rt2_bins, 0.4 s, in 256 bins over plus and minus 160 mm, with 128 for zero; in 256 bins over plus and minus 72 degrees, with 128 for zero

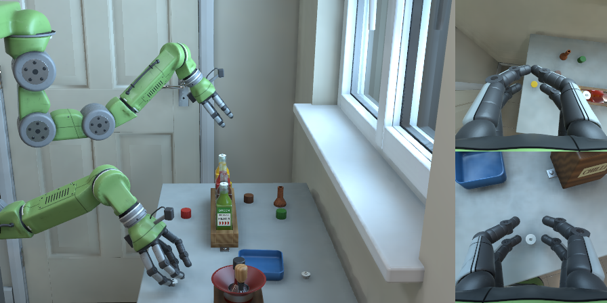R 602 -101 40, 62 2 -79, 3 -100 0, 36, tips 18 -26 147, 18 26 146, -18 26 147, -18 -26 147. L 549 509 239, 56 24 -79, 39 -92 0, 0, tips 18 6 145, 18 -7 145, -18 -24 147, -18 24 147. Base. Camera 1005 -1178 719, -24 92 -32, 97 26 1

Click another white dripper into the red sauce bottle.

0 127 128 118 127 128 128 182 128 128 128 128 128 128 128 128 128 128 128 128 128 128 128 128 128 128 255 128 128 128 128 128 128 128 128 128 128 128 128 128 128 128
